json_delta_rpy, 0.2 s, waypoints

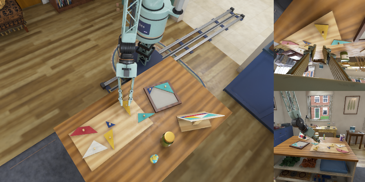R 862 284 114, 59 38 -72, -54 84 0, 32. Base. Camera 1285 527 1099, -46 -20 -86, -52 85 9

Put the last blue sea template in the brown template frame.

{"arm": {"position": {"x": 52.5, "y": -15.4, "z": 0.0}, "rotation": {"roll": 0.0, "pitch": -0.5, "yaw": 2.5}}, "base": {"forward": -0.1, "left": 0.1, "turn_left": 0.0}}
